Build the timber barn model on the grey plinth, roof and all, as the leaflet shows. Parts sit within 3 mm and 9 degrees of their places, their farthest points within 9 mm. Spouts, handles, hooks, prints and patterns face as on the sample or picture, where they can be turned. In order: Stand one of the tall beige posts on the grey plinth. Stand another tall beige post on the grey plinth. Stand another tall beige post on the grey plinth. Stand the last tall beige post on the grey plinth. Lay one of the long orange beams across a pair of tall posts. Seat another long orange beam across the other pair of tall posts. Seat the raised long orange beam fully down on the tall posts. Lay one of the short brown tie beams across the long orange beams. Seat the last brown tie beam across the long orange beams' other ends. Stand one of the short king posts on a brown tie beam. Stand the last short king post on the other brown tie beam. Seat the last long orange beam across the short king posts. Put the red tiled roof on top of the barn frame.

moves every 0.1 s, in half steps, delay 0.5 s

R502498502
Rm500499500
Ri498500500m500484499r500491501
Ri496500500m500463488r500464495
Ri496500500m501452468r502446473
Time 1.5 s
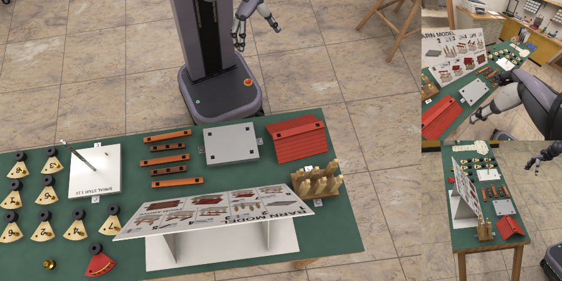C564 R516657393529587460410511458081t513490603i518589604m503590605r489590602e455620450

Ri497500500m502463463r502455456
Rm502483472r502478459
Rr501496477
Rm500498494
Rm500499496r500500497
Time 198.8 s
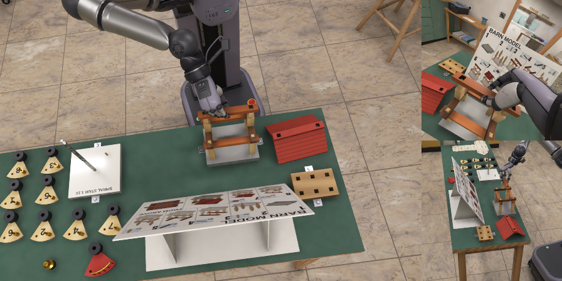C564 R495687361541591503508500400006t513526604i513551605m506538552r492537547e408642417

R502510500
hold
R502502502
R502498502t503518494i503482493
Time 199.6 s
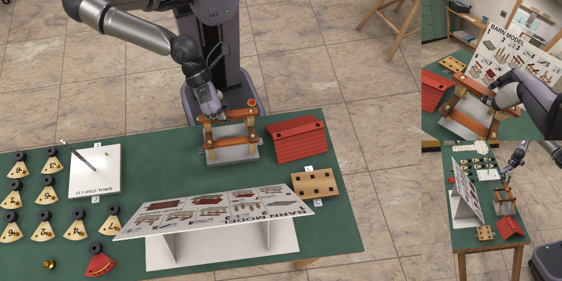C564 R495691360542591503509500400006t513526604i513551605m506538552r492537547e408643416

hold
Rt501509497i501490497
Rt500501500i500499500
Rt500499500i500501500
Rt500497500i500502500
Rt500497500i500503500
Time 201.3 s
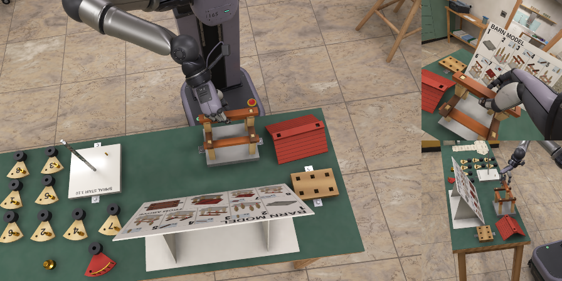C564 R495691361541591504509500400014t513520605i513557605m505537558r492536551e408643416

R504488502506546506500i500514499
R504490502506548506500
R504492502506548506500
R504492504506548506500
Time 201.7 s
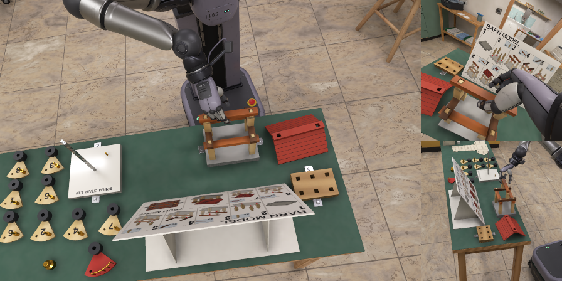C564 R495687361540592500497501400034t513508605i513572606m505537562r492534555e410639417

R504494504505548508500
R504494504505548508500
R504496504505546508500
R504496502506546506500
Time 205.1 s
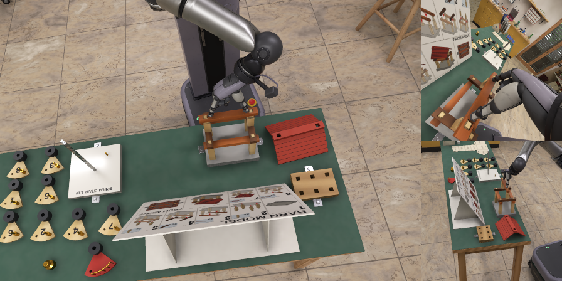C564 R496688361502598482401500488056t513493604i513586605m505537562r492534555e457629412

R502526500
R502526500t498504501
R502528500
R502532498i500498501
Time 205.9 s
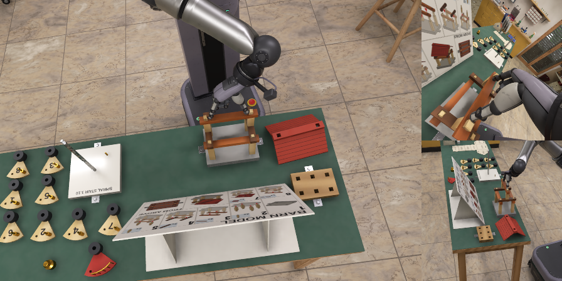C564 R495691362503598482401500488058t514491604i513587605m505537562r492534555e457630411

R502502494502500502500t495505501i498496501
hold
Rt498505501
Ri500497501
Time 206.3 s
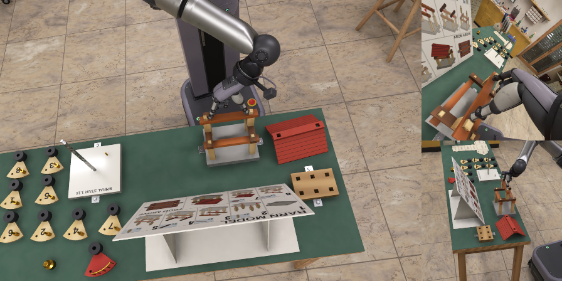C564 R495691362503598481401500487058t515492604i514587605m505537562r492534555e457630411

Rt498502500i500499500
R502502502502500502500t499502500
R500498502i501500500
R502496502t499502500i501501500
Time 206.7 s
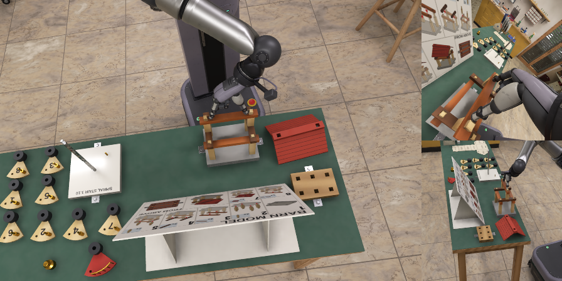C564 R496691361502598482401500488055t512493604i512585605m505537562r492534555e457630412

Ri501503499
Rt500500499
Rt501500499i500503499
Rt502498500
Rt501497501
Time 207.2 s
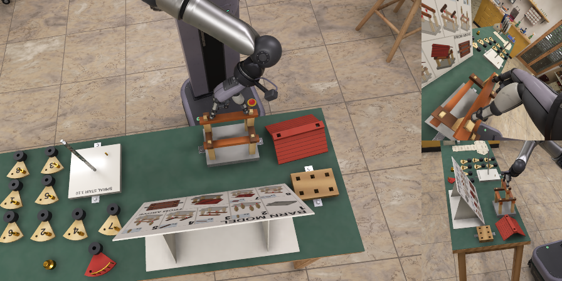C564 R496691361502598482401499488054t511493604i512583606m505537562r492534555e457630412

hold
hold
R502480502500498500500
R506464502500494498500t501504500i500496500
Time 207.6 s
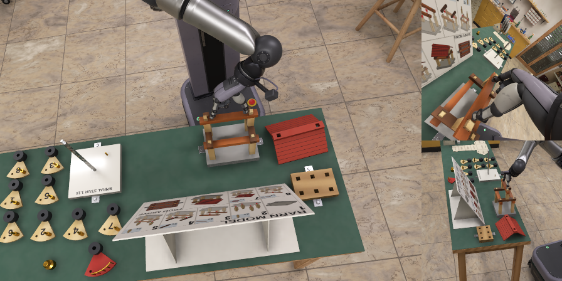C564 R496690361501598483401499488054t512494603i513585605m505537562r492534555e458630412

R518456503498482496500t500512500i500488500
R532462506496470494500t500514500
R542478507494460494500t500513500
R546492507493456491500t500513500i500493499
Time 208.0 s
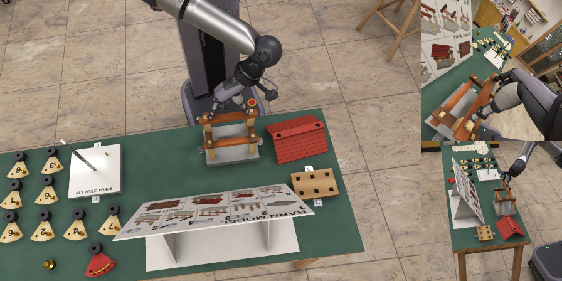C564 R496690361501598483401499487057t512492604i513586605m505537562r492534555e458630412

R548504506493454491500t500512500i500488500
R548508506493452489500t500510500i500490500
R550508506493452489500t500501500i500498500
R550510506495452490500t500502500i500497500
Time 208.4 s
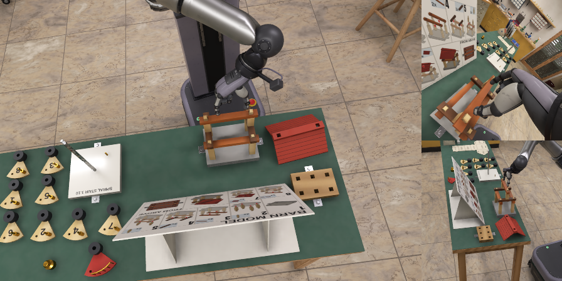C564 R500684362507598482403502474037t513505604i513573605m505537562r492534555e456628414

R550510506495452492500t501510498i501487498m500499499r500500499
R548510506495452492500t500502500i500497500m500499500r500500501
R550510506493452491500t501510498i501491498r500500499
R550510506493452489500t499496501i499505501m500500501r500500501
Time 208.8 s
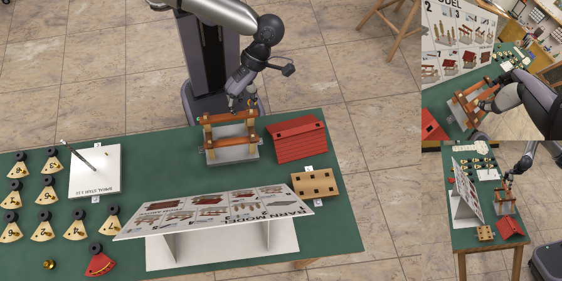C564 R508685362517597481414505449021t513517604i513564605m505537562r492534555e454627414

R550510506493452489500
R548510506495452490500
R548512506495452492500
R548514506493452491500
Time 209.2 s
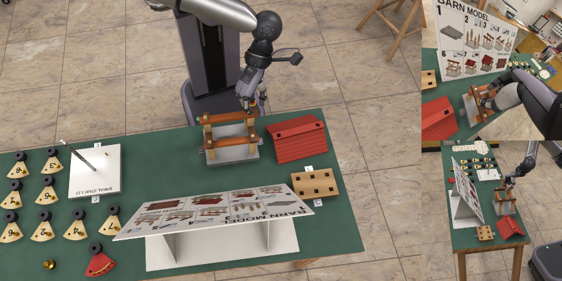C564 R516687363526595484431507428013t513521604i513557605m505536562r492534555e452627414

R550516506493452491500
R550518506493452489500
R550524504495452490500
R550528504495452490500
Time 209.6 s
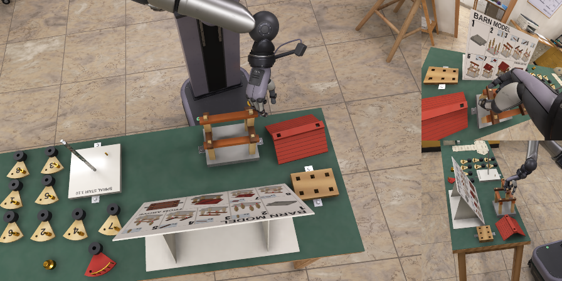C564 R523688364534593488450507414018t512518605i513561605m505536562r492534556e450628412

R550536504495452492500
R550546504493452491500
R548560504493454489500
R544572503495458492500
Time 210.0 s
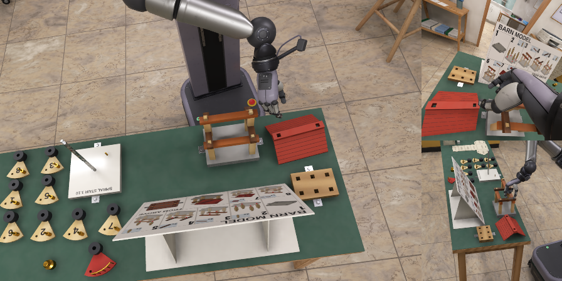C564 R532692364542591496479505402018t512518605i513561606m505536562r492534556e448632409

R534582505497466492500
R526586504496476496500
R514580503498486496500
R508566503
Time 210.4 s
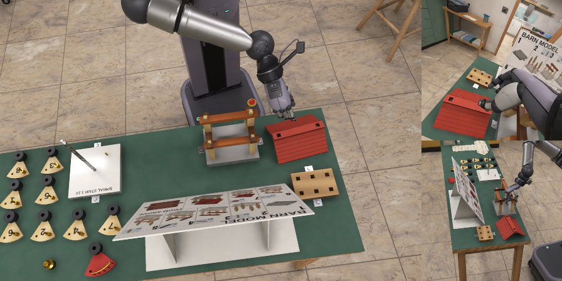C564 R540697365546589504503503400018t512518605i513561606m505536562r492534556e448636406

R504542502
hold
R500506502
hold
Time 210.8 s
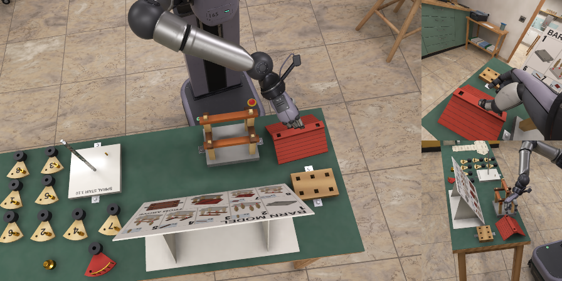C564 R545711365548587511521500402018t512518605i513561606m505536562r492534556e450644401

hold
hold
hold
R500510500498498502500
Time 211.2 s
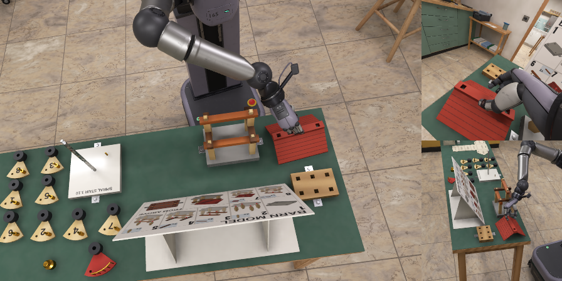C564 R546718366548587512523500403018t512518605i513561606m505536562r492534556e452649399

R500522498
R500532498
R502536498
R502532500
R500526502
R500516502
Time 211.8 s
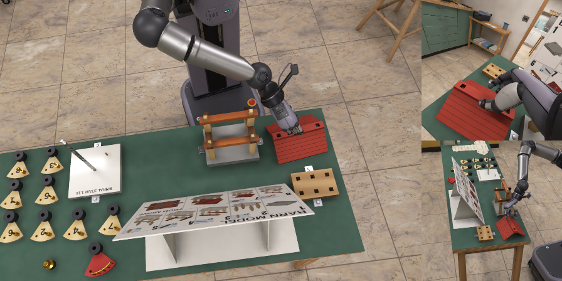C564 R546719365548587511524500403018t512518605i513561606m505536562r492534556e452650398

hold
hold
Rt500505500i500495500
Rt500506500i500494500
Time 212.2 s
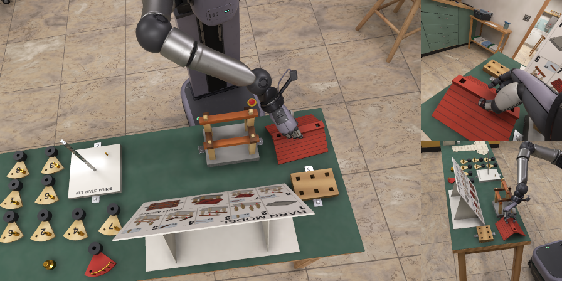C564 R546725365548587511524500403018t512518605i513561606m505536562r492534556e453653397

Rt500506500i500494500
Rt500505500i500494500
Rt500499500i500494500
Rt501507498i501492498
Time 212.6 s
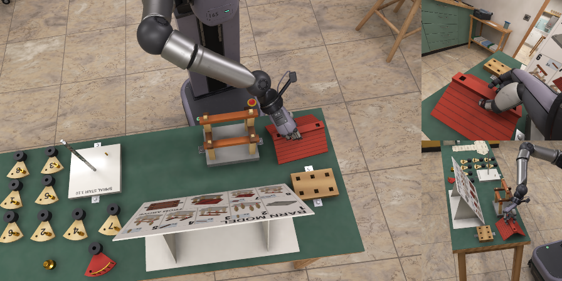C564 R546726365548587511524499403017t512518605i513560606m505536562r492534556e453654397

Rt502521492i504479491m500500498r500500498
Rt504535484i506469483m500500497
Rt505537481i507467480r500500497
Rt505537481i506466480m500500497
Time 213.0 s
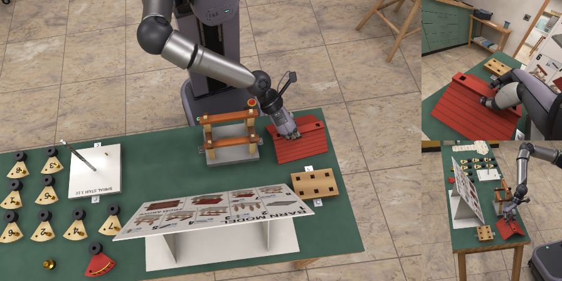C564 R546726365548587511524499403010t512523605i513555606m505536562r492534556e453654397

Rm500500497r500500498
Rr500500498
Rm500500497r500500498
hold
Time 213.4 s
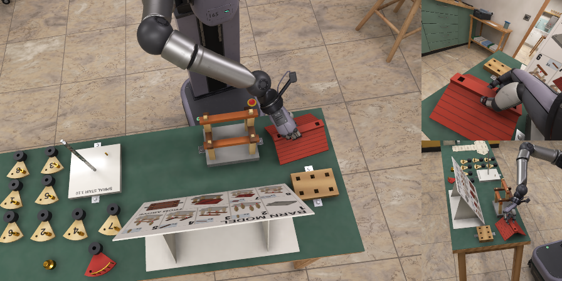C564 R546726365548587511524500403007t512524604i514552605m505536560r492534554e453654397

Rm500500497r500500498
R500488502
R500472502
R500448502m500501499r500501498
R500426502
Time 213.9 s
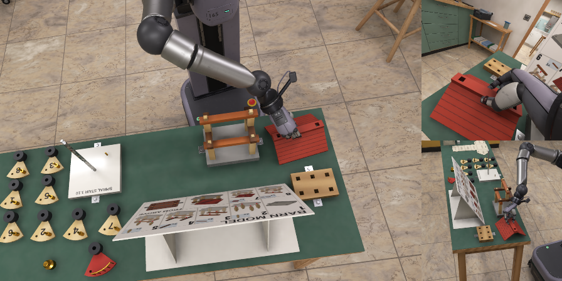C564 R546726365548587511524499403007t512525604i513552605m505537556r492534551e453654397

R498408502e484450521
R496398504e478450522
R492390503500502500500t506537480m500500499r500501499
R488388503
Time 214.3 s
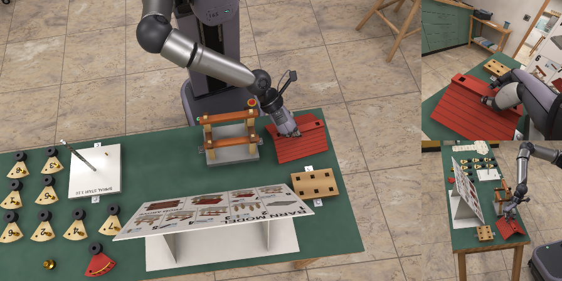C564 R545724365548587511524500403007t512525604i513552605m505537554r492534549e453653397

R484386503
R476384500500502500500
R466386499500502500500
R454388499500504500500
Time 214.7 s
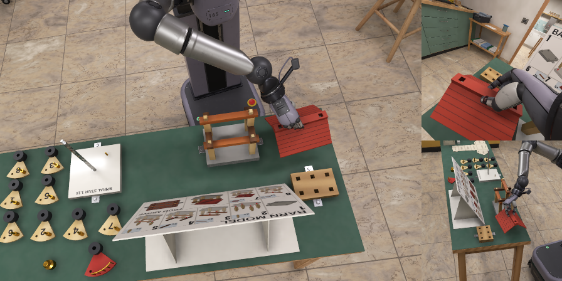C564 R545709365548587511524499403008t512525604i513552605m505538553r492535548e451645400

R436398497500504500500
R414414495500506500500
R394438494500508500500
R378468493500510500500
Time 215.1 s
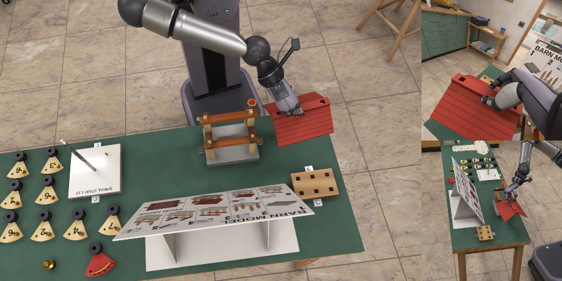C564 R541689365548587510522499402007t512525604i513553605m505537552r492536547e444637406

R368492492500510500500
R364508492500510500500t507536481
R370522492500510500500
R386538493500510500500
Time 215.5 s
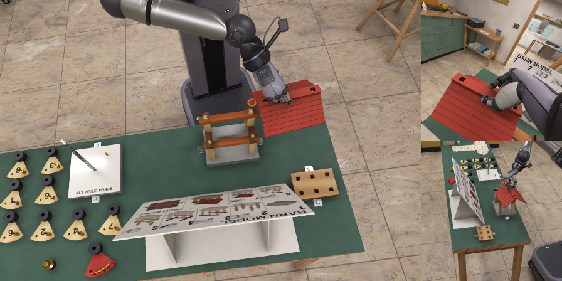C564 R531675364548587509520499402007t512525604i513553605m505537552r492536547e436634409

R414548495
R450552498502504502500
R478544500
hold
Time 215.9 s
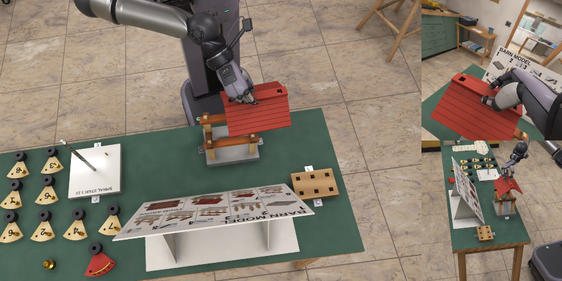C564 R509673362549587506514499401007t513525604i513553605m505537552r492536547e418637414

hold
hold
hold
hold
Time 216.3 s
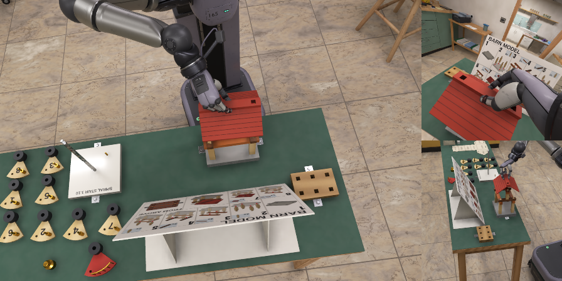C564 R495682361549587505510500401008t514525604i513553605m505537552r492536547e404645418

R502502500496498500500
R502506500494494500500
R500510502492492499500
R500510502492492499500
R500510502
R502512502t503536481
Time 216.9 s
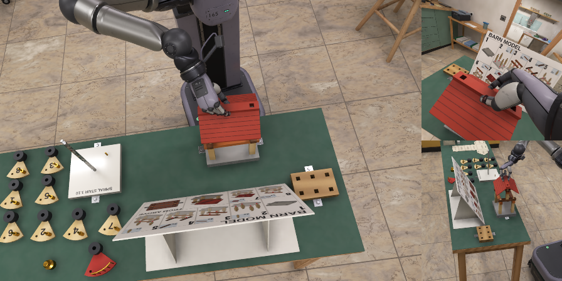C564 R495684361549587505510500401008t514525604i513552605m505537552r492536547e404646418

R502512502
R502512502
R502512500
R500512500
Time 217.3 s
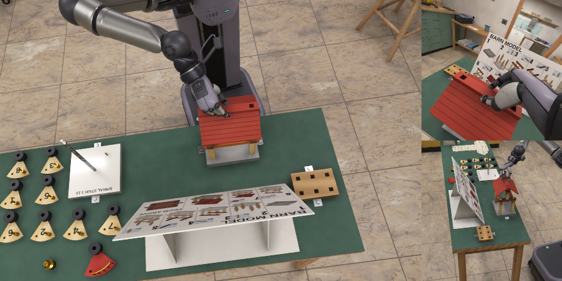C564 R495685361549587503514496401008t514525604i513552605m505537552r492536547e403647418

R500512500
R500512502500498500500
R500512502
R500512500
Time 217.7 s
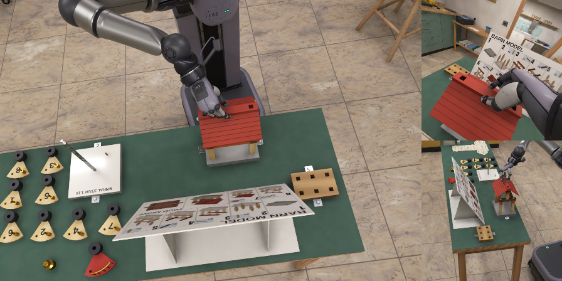C564 R495687361549587503515495401008t513525604i513553605m505537552r492536547e403648417

R502512500
R502516500
R502498500
hold
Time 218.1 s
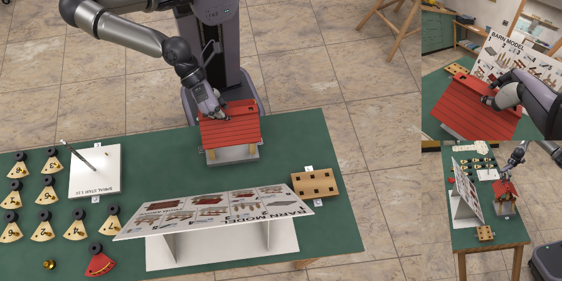C564 R495690361549587503515495401008t513525604i513553605m505537552r492536547e402649417

hold
hold
hold
hold
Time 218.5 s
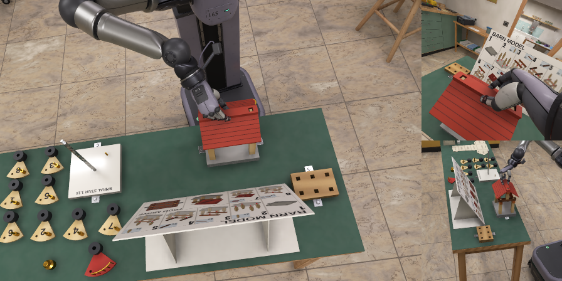C564 R495690361549587503516494401007t514525604i513553605m505537552r492536547e402649417

R502500502t501523491i504477490
Rt500504499i501496499
Rt500499500i500501500
Rt500498500i499502500
Rt500497500i499503500
Rt500494500i500505500m500500502r500499501
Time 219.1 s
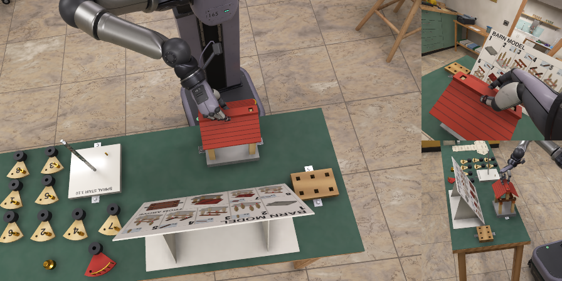C564 R495690361549587504515495401007t514525604i513553605m505537552r492536547e403649417

Rt499493500i500507500m500500505r500499504
Rt499496500i500504500m500499507
Rm500499506r500499505
Rm500500505r500499505
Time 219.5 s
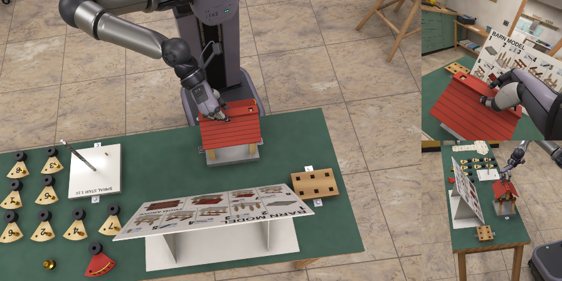C564 R495690361549587503515495401011t514523604i513556606m505537552r492536547e402649417

R502492500m500500503
R502476502t500501500m500500502
R498454504r500500501
R489430511m500500501r500500501
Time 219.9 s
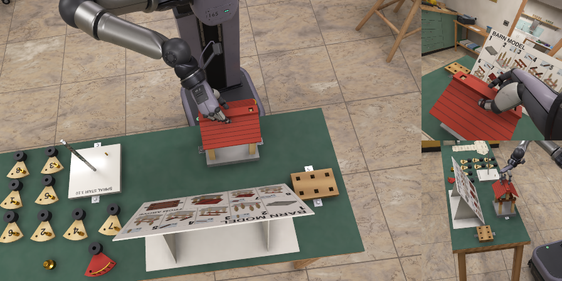C564 R495690361549587503516495401020t513517604i513561606m505537557r492535550e402649417

R476414520
R459408533
R451416538
R455432537
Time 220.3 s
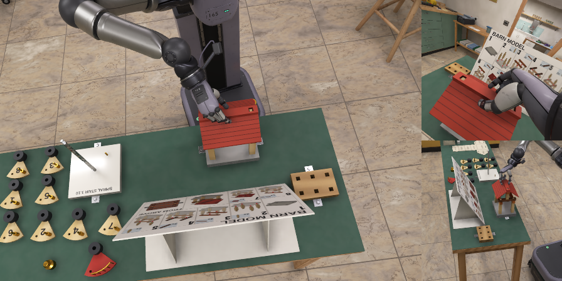C564 R495689361549587504516495401020t513517604i513561606m505536562r492534555e403648417

R468454528
R483474517
hold
hold
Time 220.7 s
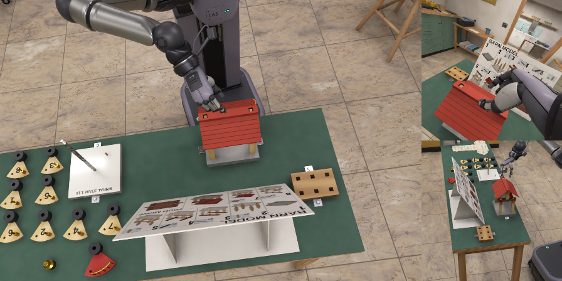C564 R490675364549587503515495401019t513518604i513561606m505536562r492534555e398647423

hold
hold
hold
hold
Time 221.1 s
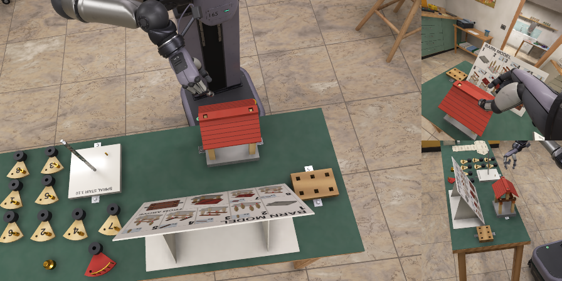C564 R485668368549587503515495401019t513518604i513561606m505536562r492534556e395649426

hold
hold
hold
hold
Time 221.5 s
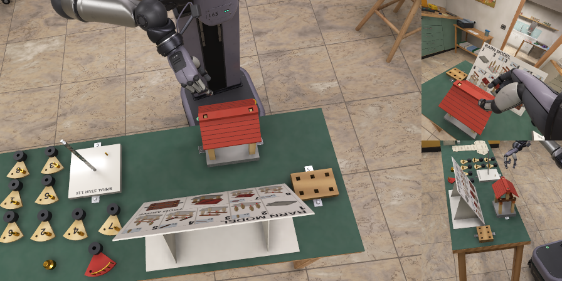C564 R485667368549587504516495401019t513518604i513561606m505536562r492534556e395649426

hold
hold
hold
hold
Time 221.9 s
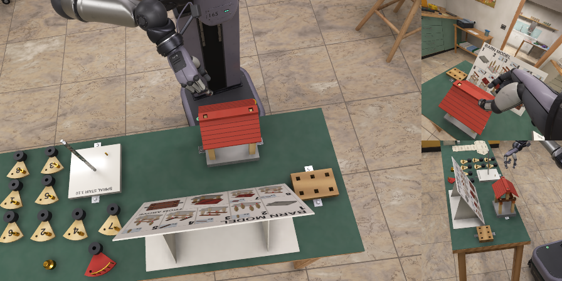C564 R485667368549587503516495401019t513518604i513561606m505536562r492534556e395649426

done
